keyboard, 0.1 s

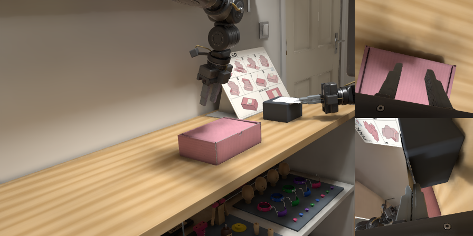R 456 307 1268, -99 7 15, 7 100 -1, 0. L 79 224 1061, -26 93 27, 71 -1 70, 39. Base. Camera 384, -2 25 97, 100 9 0

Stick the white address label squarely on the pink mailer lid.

R> d3 r8 s3
